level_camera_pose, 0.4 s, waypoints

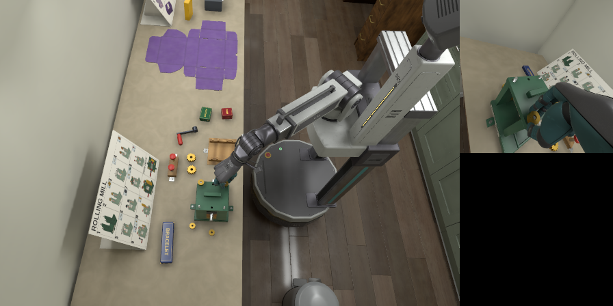R 58 1193 492, 3 100 0, -85 2 -53, 17, tips 15 32 121, 25 64 123, 6 64 122, -8 29 69, -16 30 60. Base. Camera 1370, 6 88 47, 100 -6 0
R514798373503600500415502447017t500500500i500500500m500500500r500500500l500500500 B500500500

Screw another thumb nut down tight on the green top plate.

R514798373502600499406502535003t501510497i498492498m500494498r500499496l500501498
